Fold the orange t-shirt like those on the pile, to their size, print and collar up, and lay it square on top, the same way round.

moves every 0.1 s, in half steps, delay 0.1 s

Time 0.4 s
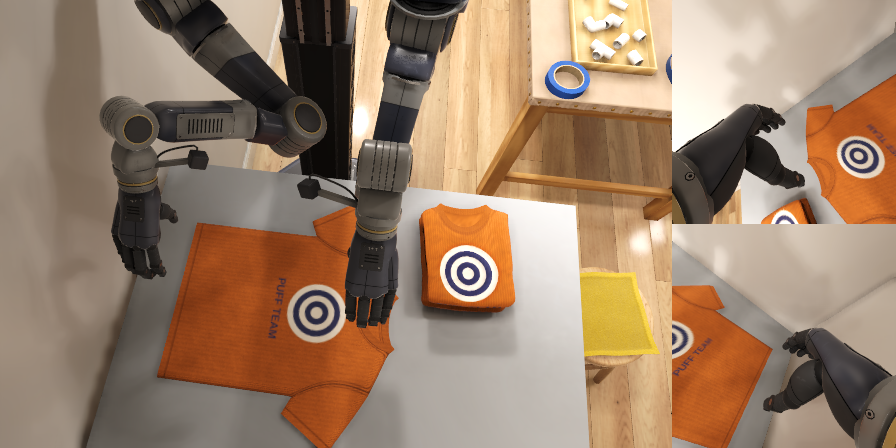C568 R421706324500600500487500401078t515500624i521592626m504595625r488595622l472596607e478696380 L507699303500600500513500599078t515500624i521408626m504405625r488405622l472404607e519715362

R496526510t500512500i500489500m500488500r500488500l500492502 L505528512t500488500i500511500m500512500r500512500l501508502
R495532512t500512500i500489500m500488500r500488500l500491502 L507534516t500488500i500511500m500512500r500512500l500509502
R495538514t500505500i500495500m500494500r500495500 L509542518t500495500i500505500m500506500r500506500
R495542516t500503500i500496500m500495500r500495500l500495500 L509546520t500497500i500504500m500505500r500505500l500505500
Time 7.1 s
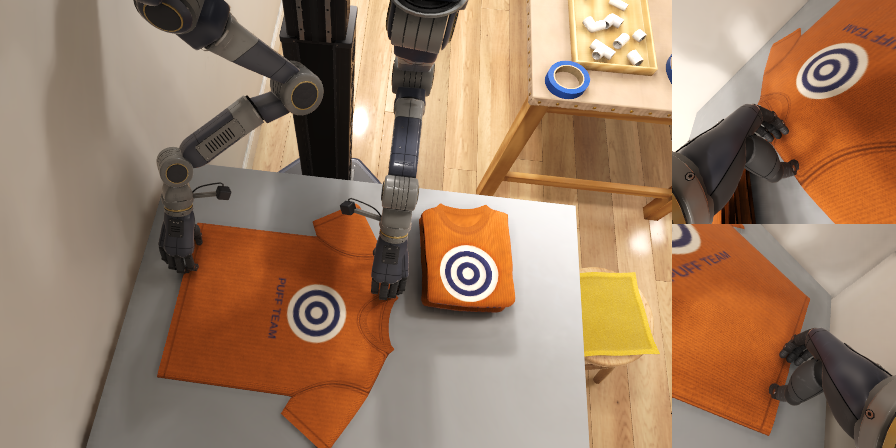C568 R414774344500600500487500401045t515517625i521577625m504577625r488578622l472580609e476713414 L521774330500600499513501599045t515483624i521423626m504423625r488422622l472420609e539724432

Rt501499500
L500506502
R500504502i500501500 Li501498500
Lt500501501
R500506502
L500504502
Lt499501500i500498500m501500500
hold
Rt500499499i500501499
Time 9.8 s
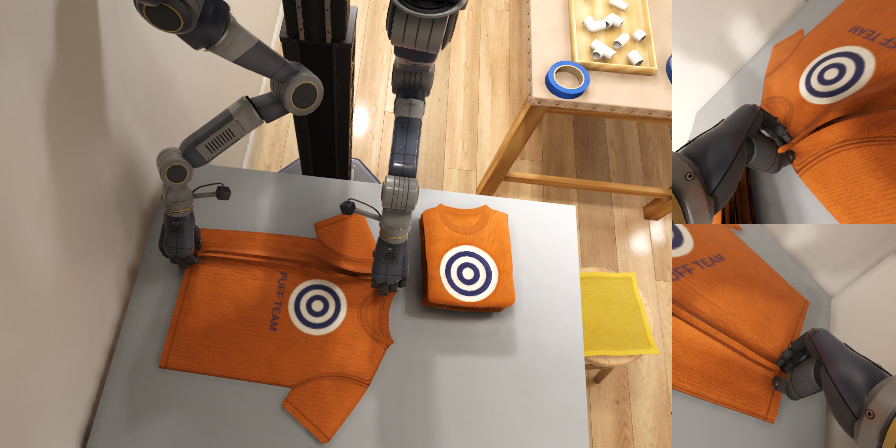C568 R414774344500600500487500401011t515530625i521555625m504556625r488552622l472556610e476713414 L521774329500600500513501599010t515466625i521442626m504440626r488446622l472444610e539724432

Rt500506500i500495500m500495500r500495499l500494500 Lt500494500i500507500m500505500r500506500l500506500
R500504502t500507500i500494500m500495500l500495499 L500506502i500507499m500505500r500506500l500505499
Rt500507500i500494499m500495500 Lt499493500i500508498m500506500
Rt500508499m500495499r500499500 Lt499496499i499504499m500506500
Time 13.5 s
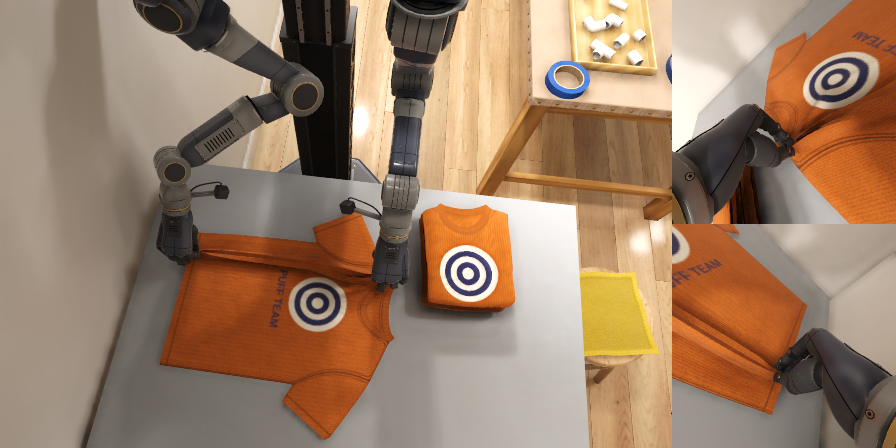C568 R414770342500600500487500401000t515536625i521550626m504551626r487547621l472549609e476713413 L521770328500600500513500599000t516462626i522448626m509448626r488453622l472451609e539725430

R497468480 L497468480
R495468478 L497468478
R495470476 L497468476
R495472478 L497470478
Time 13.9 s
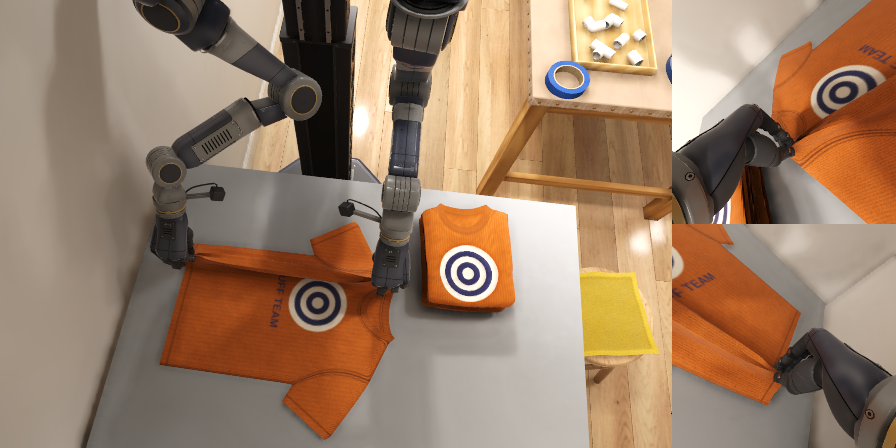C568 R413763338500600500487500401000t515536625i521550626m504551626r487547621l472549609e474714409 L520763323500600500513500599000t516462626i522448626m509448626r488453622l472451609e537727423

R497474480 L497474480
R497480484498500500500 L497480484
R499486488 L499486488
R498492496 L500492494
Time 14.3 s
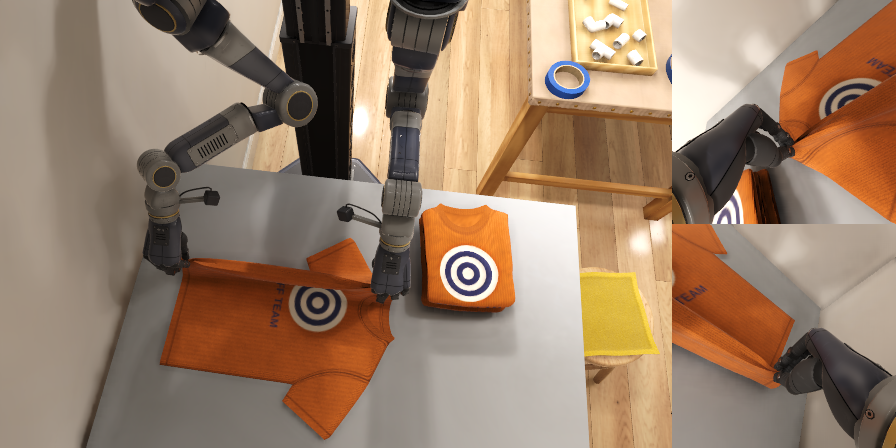C568 R412758333500600500487500401000t515536625i521550626m504551626r487547621l472549609e472715407 L519758319500600500513500599000t516462626i522448626m509448626r488453622l472451609e535728418

L500496500
R500498502
hold
hold
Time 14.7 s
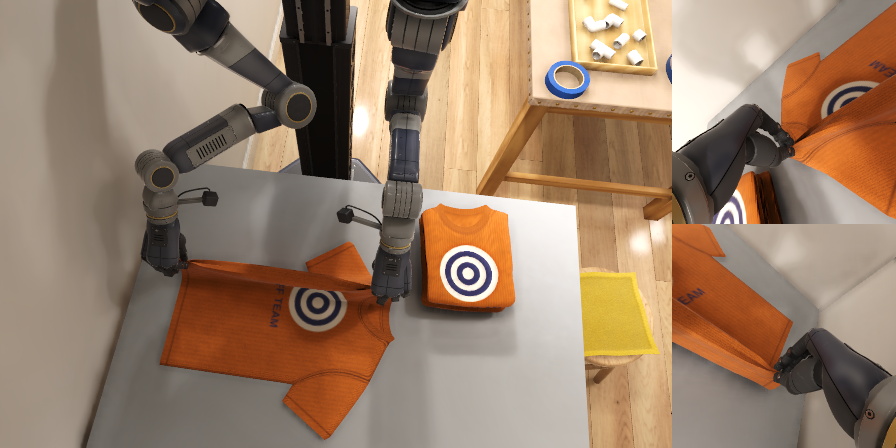C568 R412757333500600500487500401000t515536625i521550626m504551626r487547621l472549609e472715406 L519757318500600500513500599000t516462626i522448626m509448626r488453622l472451609e535728417

hold
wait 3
R500498500 L500496500
R498494496 L498492496
R498488490 L499488488
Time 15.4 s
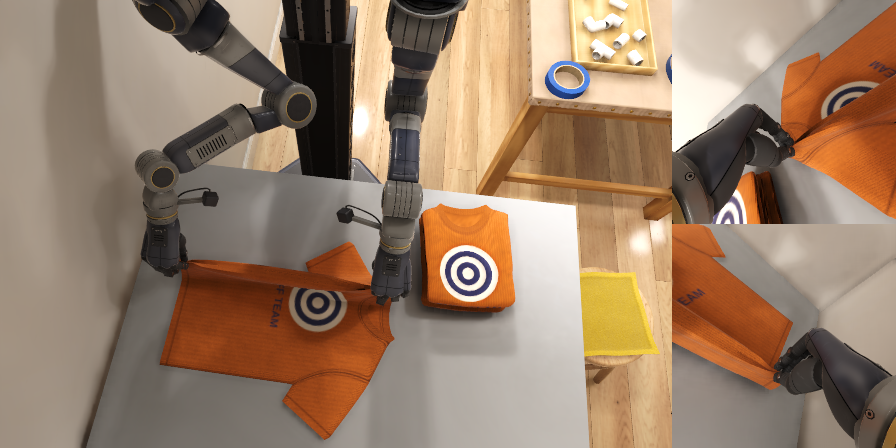C568 R412757332500600500487500401000t515536625i521550626m504551626r487547621l472549609e472715406 L519756318500600500513500599000t516462626i522448626m509448626r488453622l472451609e535729416

R497484484 L497484484
R497478478 L497478480
R495474476 L497474476
R497472472 L497472472
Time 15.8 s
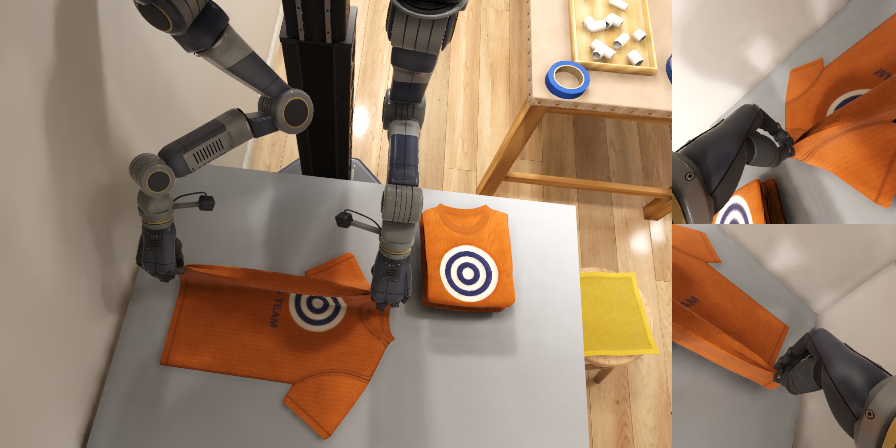C568 R411752327500600500487500401000t515536625i521550626m504551626r487547621l472549609e470715401 L519752313500600500513500599000t516462626i522448626m509448626r488453622l472451609e533729410

R495470468 L495470470
R495466468 L496466466
R496464466 L496464464
R496464464 L494462464
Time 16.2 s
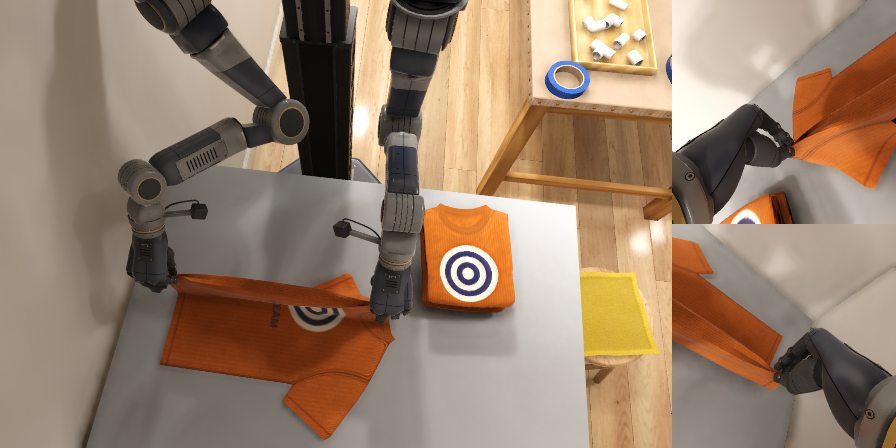C568 R411745319500600500487500401000t515536625i521550626m504551626r487547621l472549609e468713393 L518745305500600500513500599000t516462626i522448626m509448626r488453622l472451609e530729398

R494464464 L494462464
R494464464 L496462464
R496464464 L496464466
R496466466 L495466468
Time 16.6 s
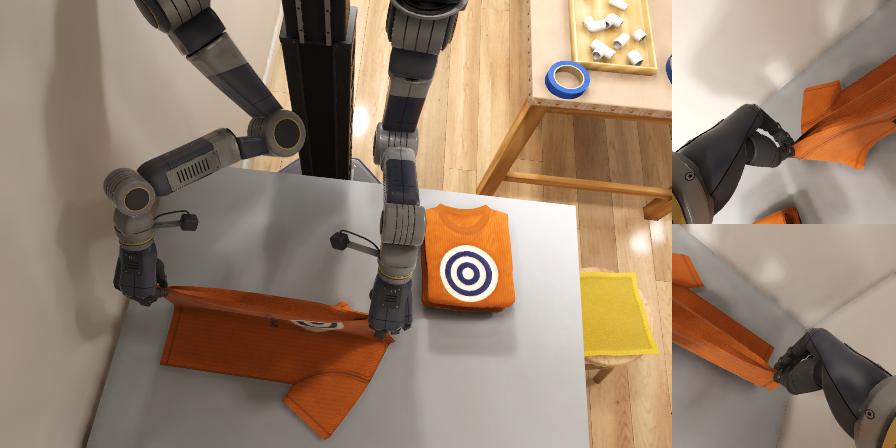C568 R409737310500600500487500401000t515536625i521550626m504551626r487547621l472549609e467709382 L516737296500600500513500599000t516462626i522448626m509448626r488453622l472451609e527727386

R495468470 L495468468
R495470472 L495470470
R497472474e498474466 L497472474
R497476480 L497476480498500500500
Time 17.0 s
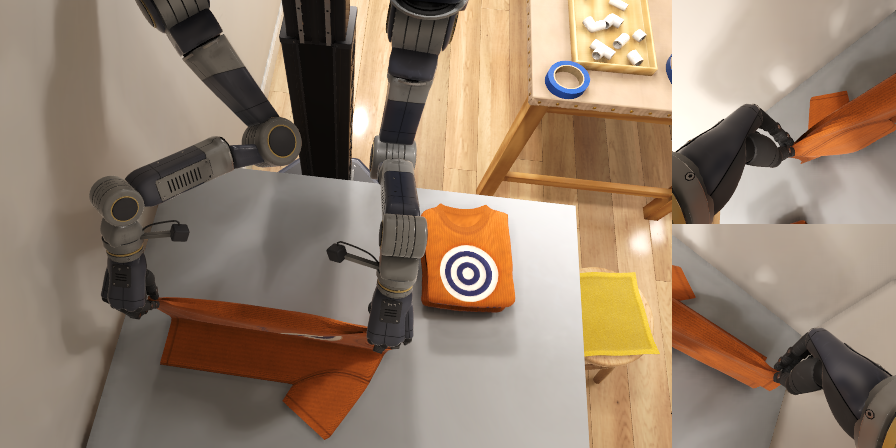C568 R408731303500600500487500401000t515536625i521550626m504551626r487547621l472549609e466703375 L516731289500600500513500599000t516462626i522448626m509448626r488453622l472451609e525724377

R499480484 L497480484
R498486490 L498486490
R498492494 L498492496
L498494498
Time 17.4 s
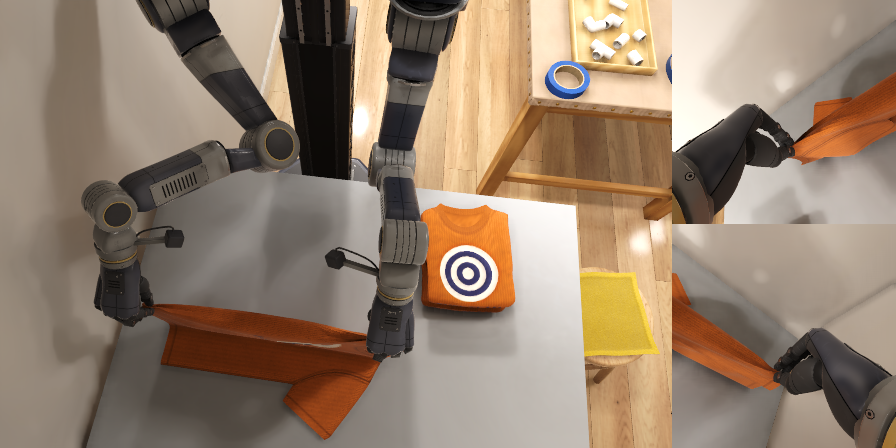C568 R408728300500600500487500401000t515536625i521550626m504551626r487547621l472549609e465701372 L515728286500600500513500599000t516462626i522448626m509448626r488453622l472451609e525723373

hold
hold
hold
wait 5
R498498502e490508502
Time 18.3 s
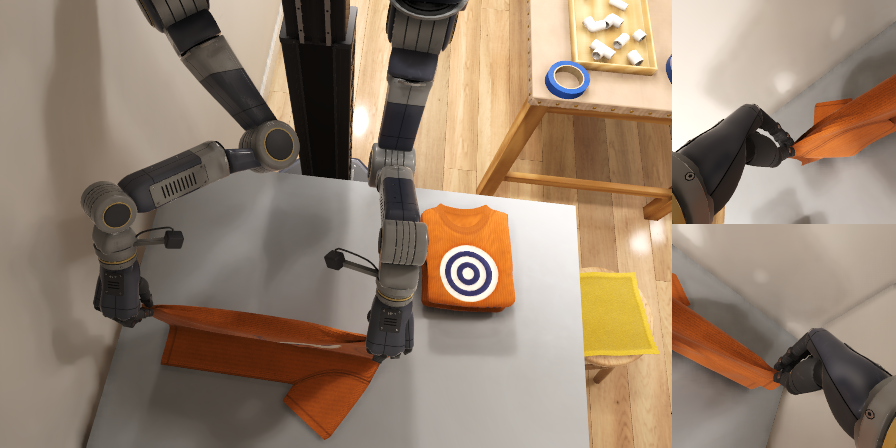C568 R408728300500600500487500401000t515536625i521550626m504551626r487547621l472549609e465701372 L515727286500600500513500599000t516462626i522448626m509448626r488453622l472451609e525723373

Re473528511
Re461542516
Re455542518 L500500504
R500498502e453538518
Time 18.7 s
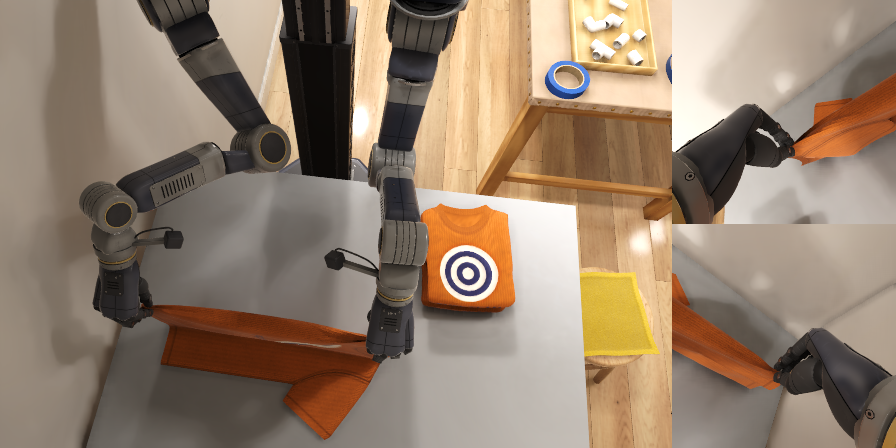C568 R408728300500600500487500401000t515536625i521550626m504551626r487547621l472549609e458709375 L515728286500600500513500599000t516462626i522448626m509448626r488453622l472451609e525723373

Re453534516 L500498502
Re455530516
Re457526514
R500502502e467518511 L500500502
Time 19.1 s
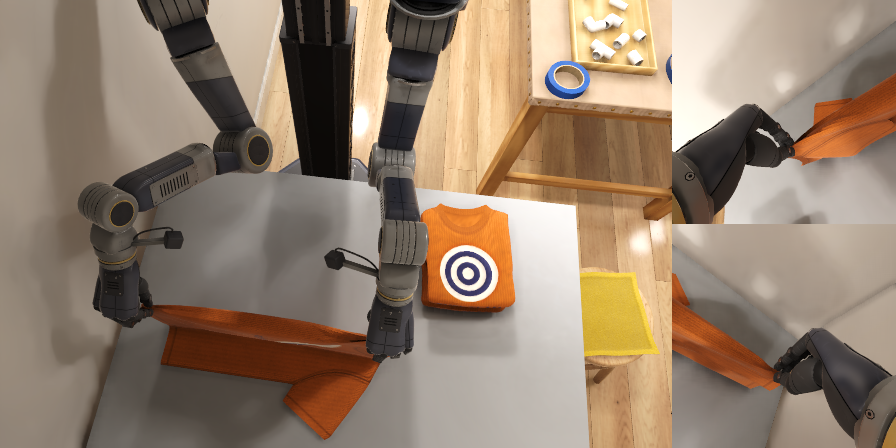C568 R408728300500600500487500401000t515536625i521550626m504551626r487547621l472549609e448716379 L515728286500600500513500599000t516462626i522448626m509448626r488453622l472451609e525723373

R500504502e482510507 L500504502
R500506502e492504506 L500508502
R500512504 L502512502
R502516506 L502514504
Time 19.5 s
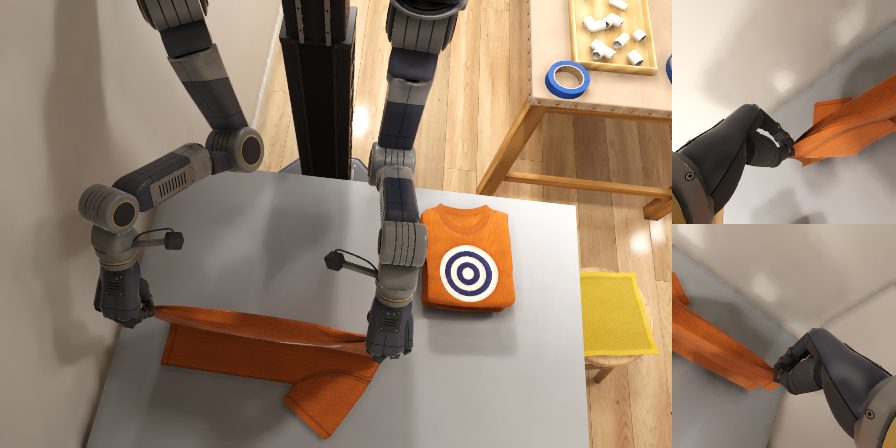C568 R408730300500600500487500401000t515536625i521550626m504551626r487547621l472549609e445718381 L515730286500600500513500599000t516462626i522448626m509448626r488453622l472451609e525723374

R502518506 L502516508
R499518512 L501520512
R501520518498500500500 L501520518498500500500
R503518524496500500500 L501518524496500500500
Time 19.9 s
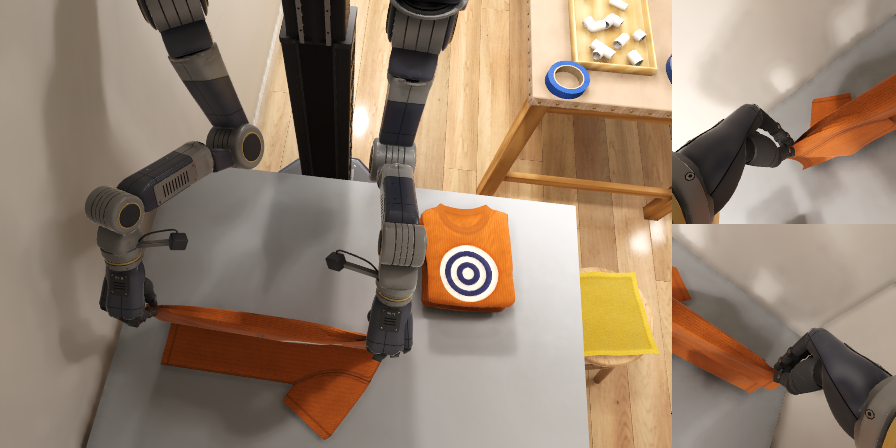C568 R408734302500600499487499401000t515536625i521550626m504551626r487547621l472549609e445720386 L515734288500600499513501599000t516462626i522448626m509448626r488453622l472451609e526725379

R503516530496500500500 L503514528496500502500
R503512532494500502500 L505512532494500502500
R505510532492500502500 L505512532492500500500
R505510532492500500500 L505512532492500500500
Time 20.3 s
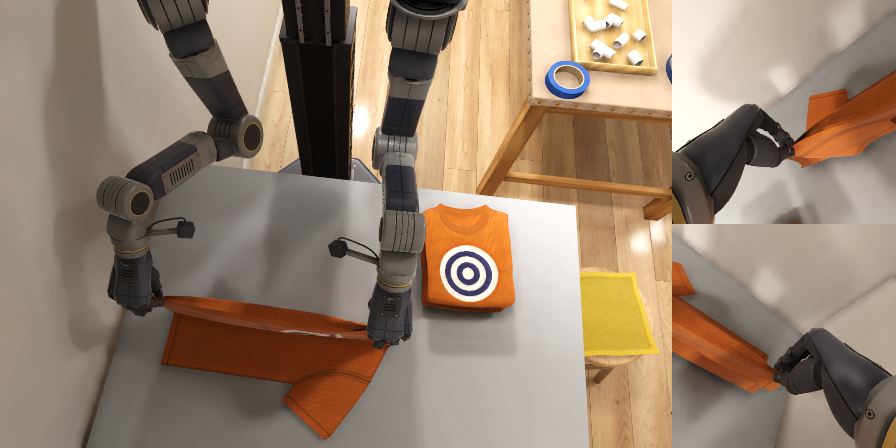C568 R409737309499600495487495401000t515536625i521551626m504551626r487547621l472549609e443725397 L516737294499600495513505599000t516462626i522448626m509448626r488453622l472451609e528728388

R503512530494500500500 L505512530494500502500
R503514530494500502500 L503514530494500502500
R505516528494500502500 L503516530494500502500
R505518528494500500500 L503516528494500500500
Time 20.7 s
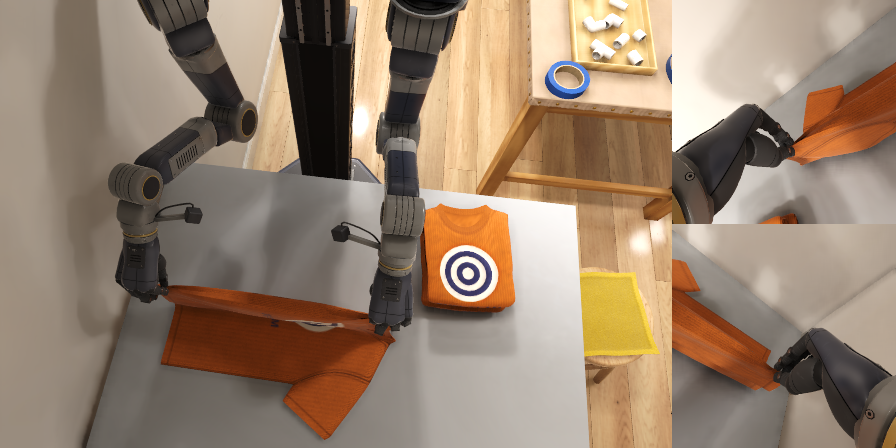C568 R410741315498599490487490401000t515536625i521551626m504551626r487547621l472549609e438728409 L517741301498599489513511599000t516462625i522447626m509448626r488453622l472451609e530729399

R503518528492500500500 L505516528494500500500
R503518528492500500500 L503518528492500502500
R505518528492500500500 L503520528492500502500
R503518528492500502500 L503520526492500502500
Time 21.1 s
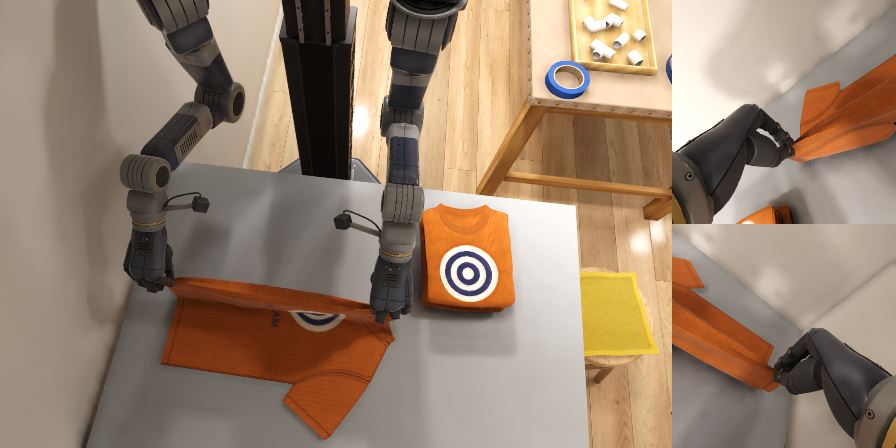C568 R411745320498599484487484402000t515536625i521551626m504551626r487547621l472549609e429729424 L518745306498599484513516598000t516462625i522447626m509448626r488453622l472451609e533729410

R503520526492500502500 L505520526492500502500
R503520526492500502500 L505520526492500500500
R503520526492500502500 L503520526492500500500
R503522526492500500500 L503520526492500502500
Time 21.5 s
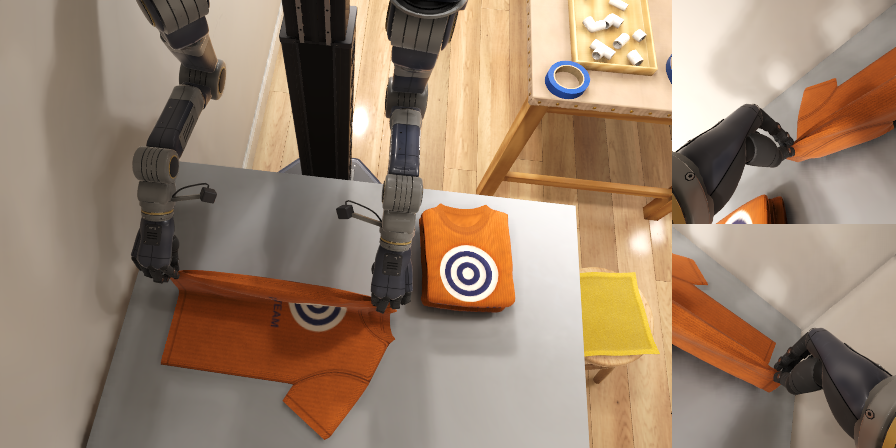C568 R411749326497597478487478403000t515536625i521551626m504551626r487547621l472549609e419726437 L518749311497598478513522597000t516462625i522447626m509447626r488453622l472451609e536727421

R503522526492500500500 L505520526492500502500
R503520526494500502500 L505520526494500502500
R503520526494500502500e474480539 L503520526494500502500
R503520524494500500500e478480537 L503522526494500500500
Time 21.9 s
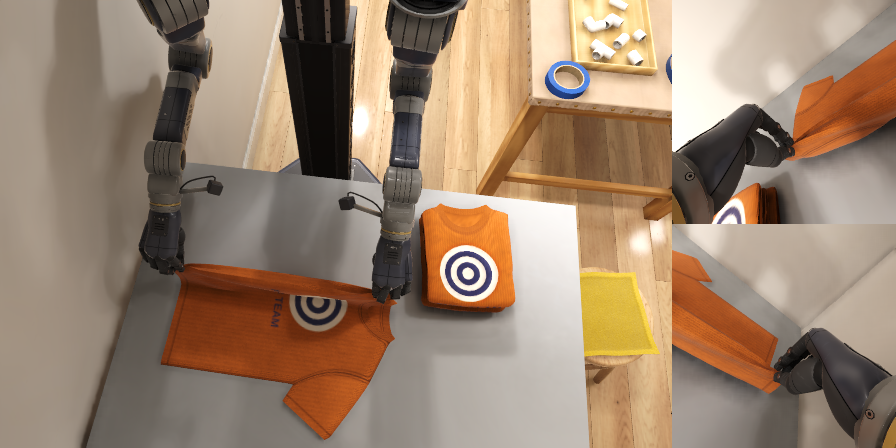C568 R412754331496596473488473405000t515536625i521551626m504551626r487547621l472549609e412722447 L519754317496596473512527595000t516462625i522447626m509447626r488453622l472451609e539724431

R503520526494500500500 L503522526494500500500
R503522526494500502500 L505520524494500502500
R505522524494500502500 L505520524494500502500
R505520524494500500500 L505522524494500500500
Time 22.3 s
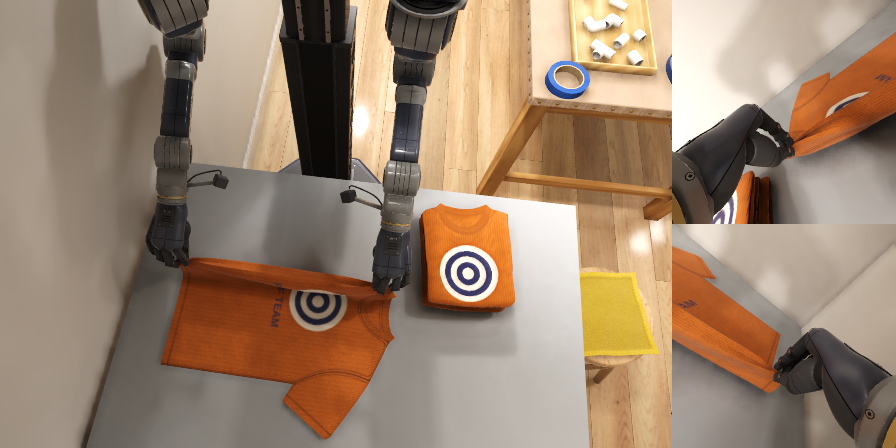C568 R413759336496595468488468406000t515536625i521551626m504551626r487547621l472549609e411718455 L520759322496595469512532594000t516462625i522447626m509447626r488453622l472451609e540721439

R503520524494500500500 L503522524494500500500
R503522526496500502500 L503522526494500502500
R503522526494500502500 L503522526494500502500
R503520524494500500500 L503520524494500502500
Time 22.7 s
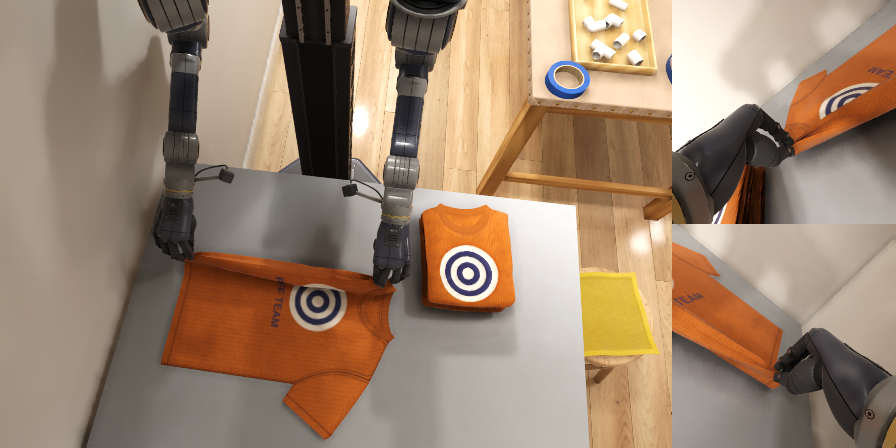C568 R413764342495593464488464408000t515536625i521551626m504551626r487547621l472549609e414714461 L520764327495593464512536592000t516462625i522447626m509447626r488453622l472451609e541717445

R503520524494500500500 L505520524494500502500
R505520526494500502500 L505520524494500500500
R505520526494500502500 L503520526494500500500
R505520526494500500500 L503520526494500500500
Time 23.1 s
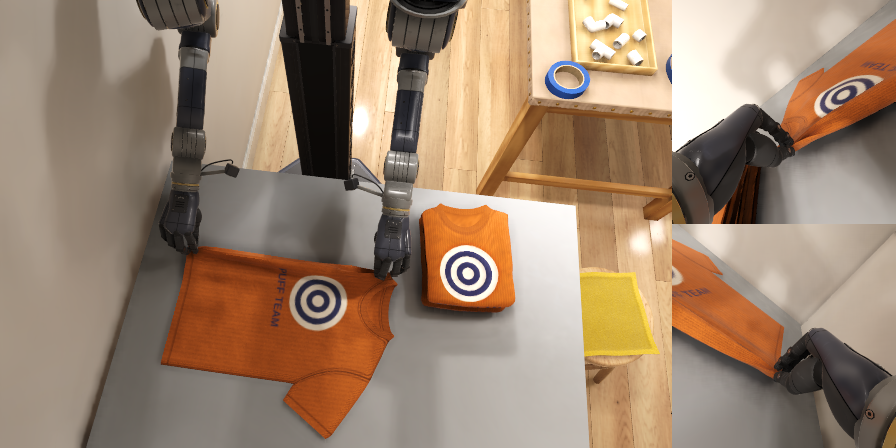C568 R414768347494591460488459409000t515536625i521551626m504552626r487547621l472549609e420712466 L521768333495591460512540591000t516462625i522447626m509447626r488453622l472451609e541713450

R503518526 L505518526
R501514524 L503514524498500502500
R503508520 L503508520
R503506518 L503506518
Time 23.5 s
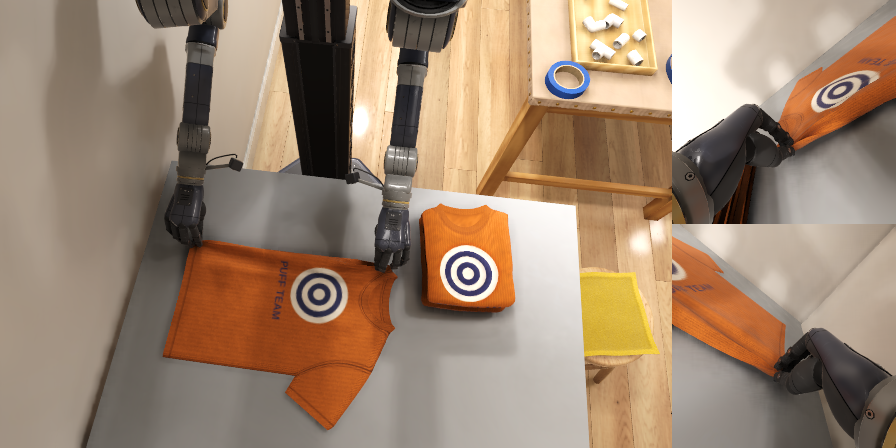C568 R415771352495591458488458410000t515536625i521551626m504552627r487547621l472549609e424709469 L522771338494590458512543590000t516462625i522447626m509447626r488453622l472451609e541710454

R501504514 L501504514
R502502510 L502502510
R502500506 L502500506
hold
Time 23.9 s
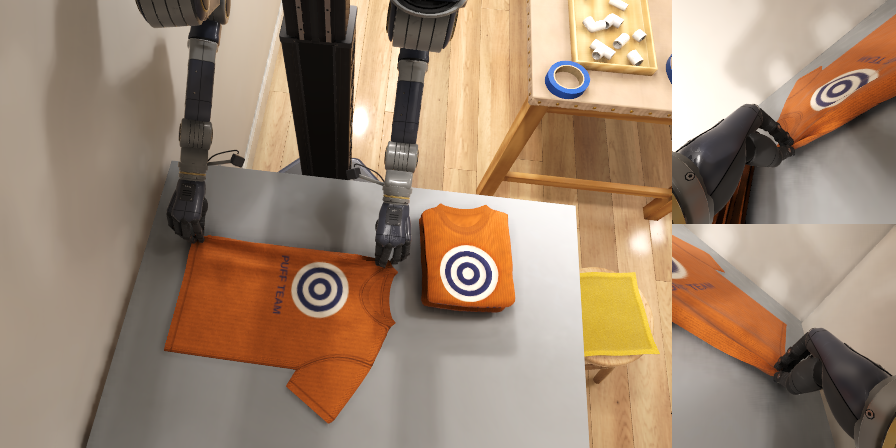C568 R415772354495591458488458410000t515536625i521551626m504552627r487547621l472549609e425708471 L522772340494591458512543590000t516462625i522447626m509447626r488453622l472451609e542708456

hold
L500500500
hold
L500502500
R500502500498500502500
hold
R498500500500500500500
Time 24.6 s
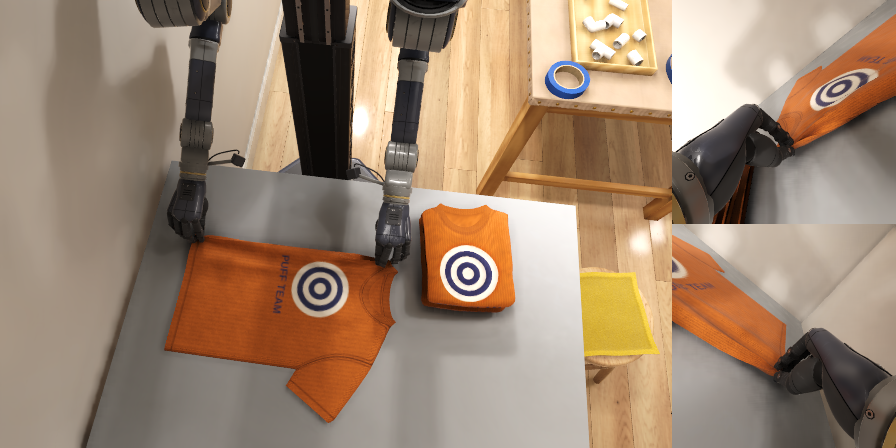C568 R415772354494590458488457410000t515536625i521551626m504552627r487547621l472549609e426708471 L522772340494591458512543590000t516462625i522447626m509447626r488453622l472451609e542709456

hold
R500500500
hold
hold
R500498500t506545474i497474486m501486492r500501500l500500501 L502498500t505453472i496528486r500499500l500499501
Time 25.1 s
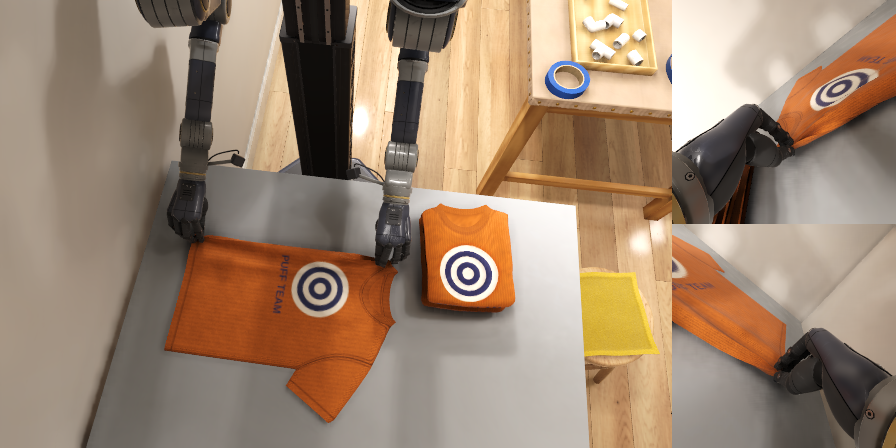C568 R415772354494591458488458410000t515536625i521551626m504552627r487547621l472549609e426708471 L522772340494591458512543590000t516462625i522447626m509447626r488453622l472451609e542709456

R500496502t504530485i498487494m500496496r499509502l498508502 L502496502t503469485i498512495m496506496r499491501l498492502
R500496504t501502497i500509499m500512498r499521502l498518502 L500496504t499500497i500493499m496489499r498475503l498480502
R500496506t500481500i500524500m501523500r500524501l500525500 L500496506t499520499i499480499m497480500r500475500l500474500
R502494506502500500500t501476501i501523500m501521500r500523499 L502494506502500498500t499527500i500478498m498482499l501482499
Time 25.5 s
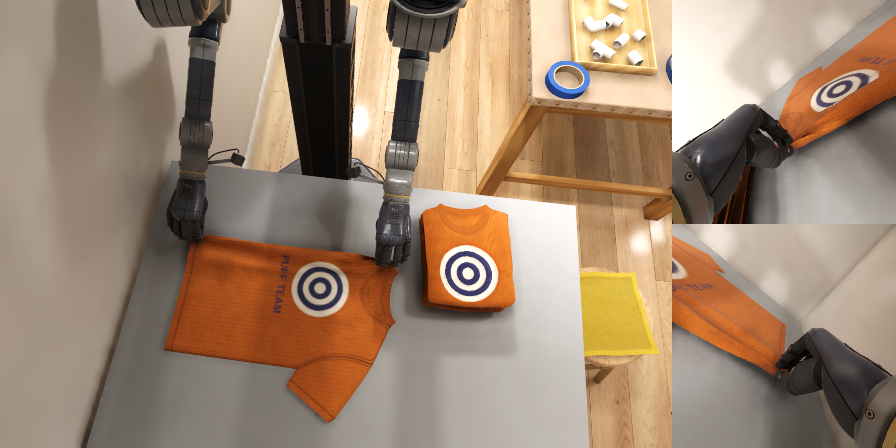C568 R415771355494591458488458410011t515535623i521561626m504563625r487565623l470566611e425707471 L522771341494591458512543590010t516463623i521439626m505437625r486433624l470433611e542708456

R502494506504500500500t500478501i501519499m500516500r501512498 L502494506504500498500i500481499m498484500r501492498
R502494506504500498500t500492500i500507499m500506499l502507499 L502496506504500500500t500509500i500492500m499493500r500494499l501494499
R500494506504500498500t500499500i500501500 L500496506504500500500t500501500i500499500r500496499
R502494506504500500500r500501500 L500494506504500500500
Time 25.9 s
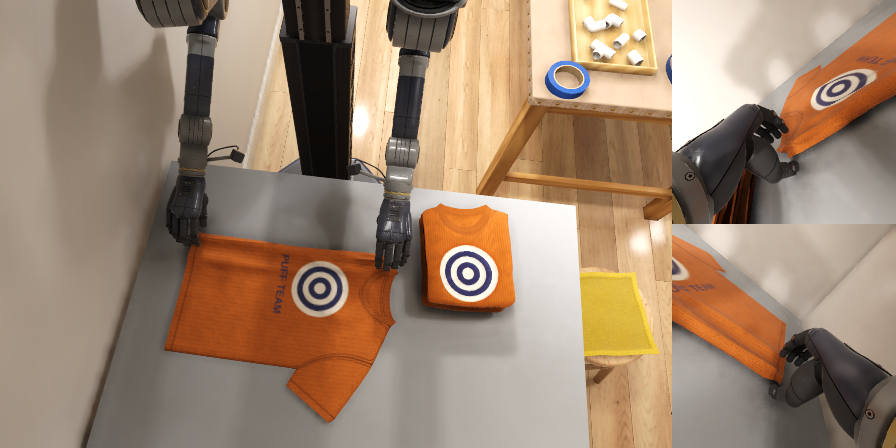C568 R415770356495592461488461409047t515515624i521578625m504578625r488577621l472579609e424706472 L523770342495592461512540591048t515485624i521422625m504423625r487423622l472421609e542707457

R502492506504500500500i500499500 L502492506506500498500
R502490506506500498500 L502490506506500498500
R502486504508500498500 L500486504508500498500
R500482502512500499500 L500482502512500499500
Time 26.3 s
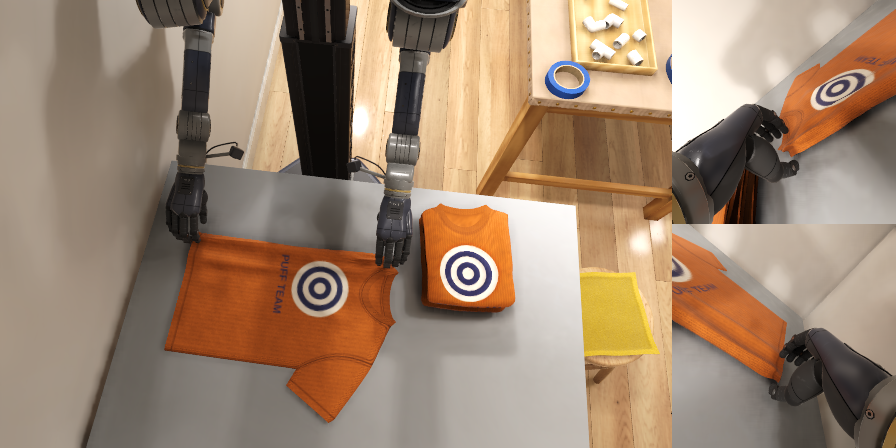C568 R416768358496594465488465407046t515516624i521577625m504578625r487578621l473580609e421704473 L523768344496594465512535593046t515484624i521423625m504423625r487422621l472420609e542706458

R498478500512500499500 L500478500512500499500
R500486500508500500500 L500486500
L500494500502500500500
hold
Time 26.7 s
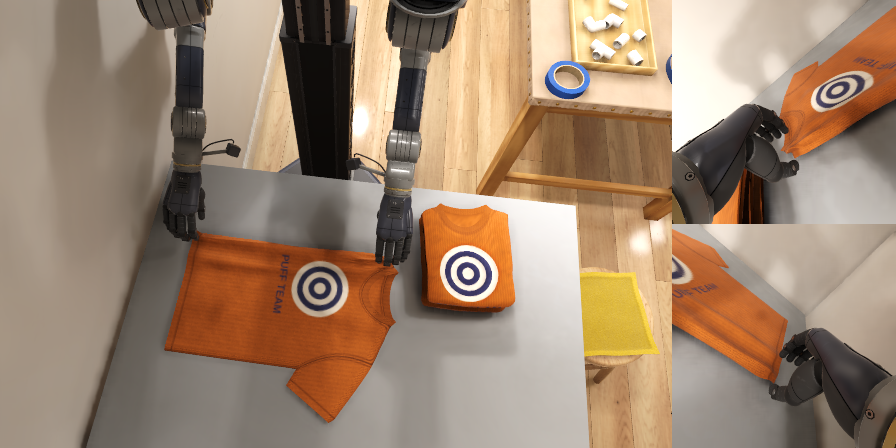C568 R415765358496596471487471405046t515516624i521577625m504578625r487578621l473580609e416704473 L523765344496596471512529595046t515484624i521423625m504423625r487422621l472420609e543706458

hold
R500496496 L500496496502500500500
R500490492502500498500 L498492492
R499482484506500498500 L497484486506500500500
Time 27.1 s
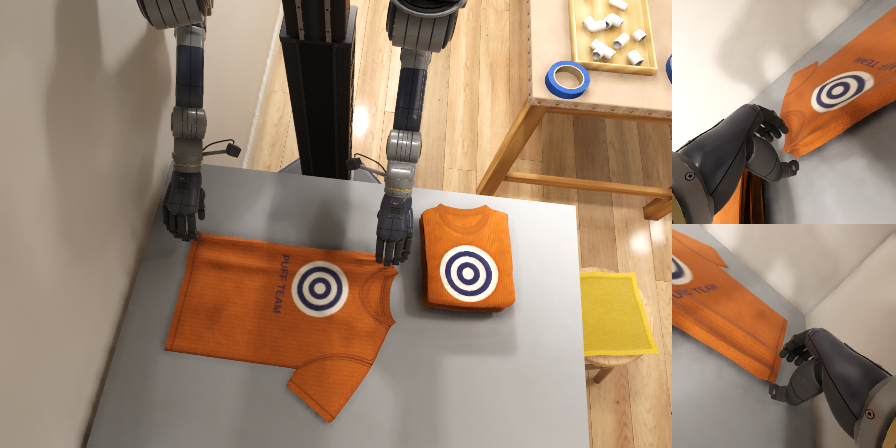C568 R416764357496596472487471405046t515516624i521577625m504578625r487578621l473580609e415705472 L523764343496596472512528595046t515484624i521423625m504423625r487422621l472420609e543707457

R495478476508500500500e459516472 L497478478508500498500
R494478466510500500500e458526458 L496478466510500498500
R494478456512500499500e468538445 L494478454512500499500
R494482446514500499500e483548431 L492482446514500499500
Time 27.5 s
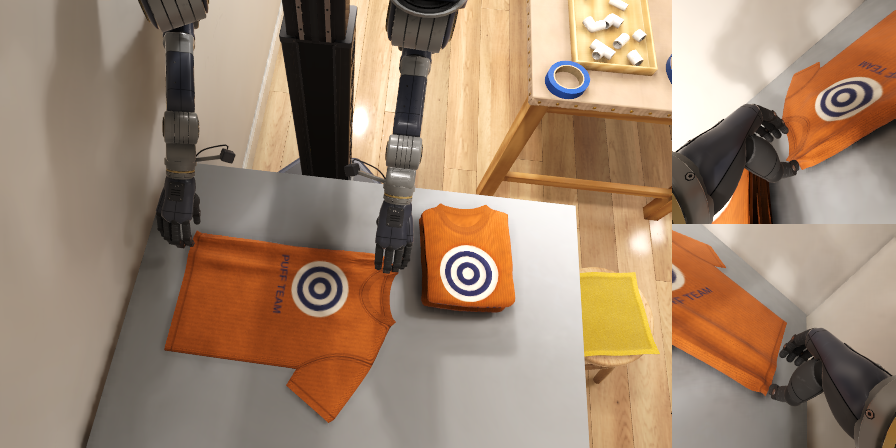C568 R414760350497598479487479403046t515516624i521577625m504578625r487578621l473580609e407710463 L521760336497598479513521597046t515484624i521423625m504423625r487422621l472420609e542715448

R495486440514500499500e501554422 L493488442514500499500
R495492438512500499500 L493494440512500499500
R493498440510500498500 L493496440510500498500
R493502442508500500500 L493500442510500498500
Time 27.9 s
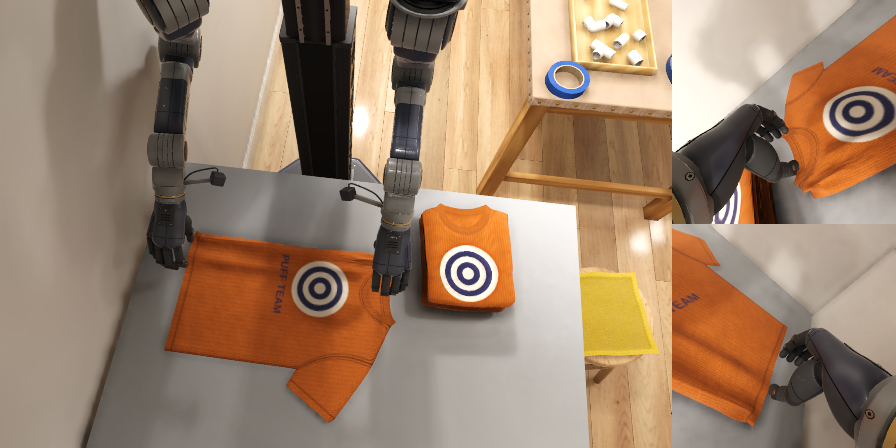C568 R413758337499599489487489401046t515516624i521577625m504578625r487578621l473580609e411722445 L520758323498599489513511599046t515484624i521423625m504423625r487422621l472420609e538725429

R493506442508500500500 L493506442508500498500
R492508444508500500500 L493510442506500498500
R492512444508500500500 L492512444506500498500
R494516444506500498500 L494516446506500498500
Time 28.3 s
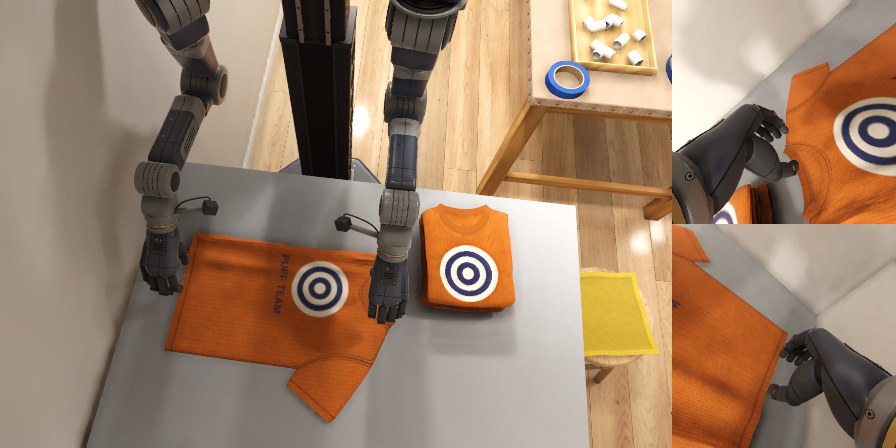C568 R411760324499600496487496401046t515516624i521577625m504578625r487578621l473580609e427729426 L518760310500600496513504599046t515484624i521423625m504423625r487422621l472420609e534729412

R494518446504500498500 L494518446506500500500
R492522452504500500500 L492522452504500500500
R492526458504500502500 L494526458504500500500
R495526468 L495526470
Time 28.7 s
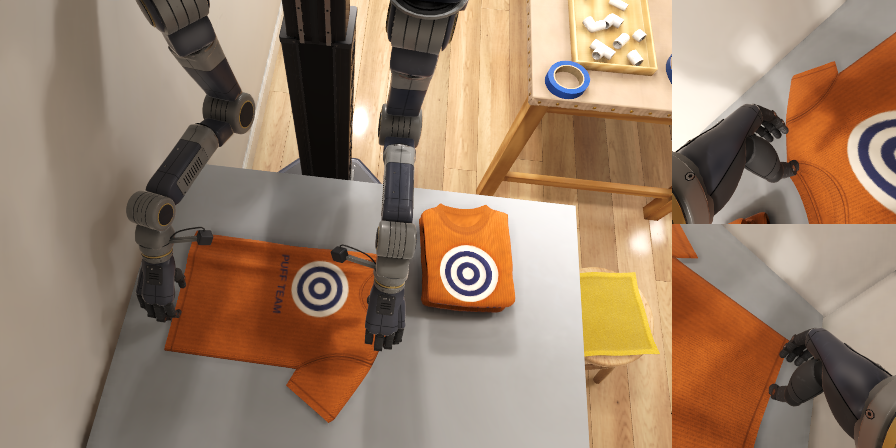C568 R410766313500600500487500401046t515516624i521577625m504578625r487578621l473580609e439728409 L516766298500600500513500599046t515484624i521423625m504423625r487422621l472420609e531729400

R497522480 L497522480
R498516490 L498516490
R498510496 L498510494
R500504498
